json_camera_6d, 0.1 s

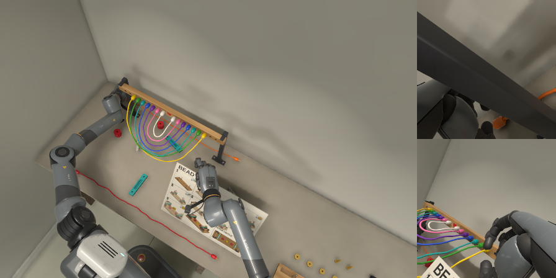R -43 119 1215, -32 -17 93, 11 -98 -14, 7, tips 17 30 107, 25 63 109, 6 44 75, -13 40 67. L -453 -227 1671, -23 16 96, -29 93 -22, 7, tips 17 -30 108, 25 -63 109, 6 -44 75, -13 -40 67. Base. Camera 1465, 7 -45 -89
{"right": {"position": [-0.043, 0.119, 1.215], "rotation": [-0.940, -0.056, -0.337, 0.108, -0.984, -0.139], "gripper": 0.007, "thumb": [0.017, 0.030, 0.107], "index": [0.025, 0.063, 0.109], "middle": [0.006, 0.044, 0.075], "ring": [-0.013, 0.040, 0.067]}, "left": {"position": [-0.453, -0.227, 1.671], "rotation": [0.929, 0.329, 0.170, -0.289, 0.931, -0.222], "gripper": 0.007, "thumb": [0.017, -0.030, 0.108], "index": [0.025, -0.063, 0.109], "middle": [0.006, -0.044, 0.075], "ring": [-0.013, -0.040, 0.067]}, "base": [0.000, 0.000, 0.000]}

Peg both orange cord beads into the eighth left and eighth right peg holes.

{"right": {"position": [-0.043, 0.119, 1.215], "rotation": [-0.940, -0.055, -0.338, 0.108, -0.984, -0.139], "gripper": 0.007, "thumb": [0.017, 0.030, 0.107], "index": [0.025, 0.063, 0.109], "middle": [0.006, 0.044, 0.075], "ring": [-0.013, 0.040, 0.067]}, "left": {"position": [-0.453, -0.226, 1.671], "rotation": [0.929, 0.328, 0.170, -0.289, 0.932, -0.220], "gripper": 0.007, "thumb": [0.018, -0.029, 0.108], "index": [0.025, -0.063, 0.109], "middle": [0.006, -0.044, 0.075], "ring": [-0.013, -0.040, 0.067]}, "base": [0.000, 0.000, -0.001]}
